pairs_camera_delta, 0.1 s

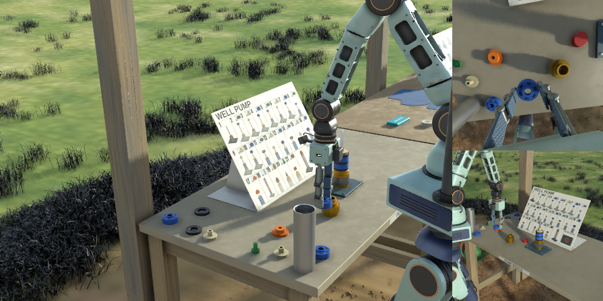R 295 141 1721, 3 94 35, 52 -31 80, 50. Base. Camera 1656, -4 -94 -35

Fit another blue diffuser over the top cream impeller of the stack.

position x=+12 y=-43 z=+24 rotation rx=+0.0 ry=+0.5 rz=+0.1 grip=-9 | base forward=+0 left=+0 turn_left=+0.0
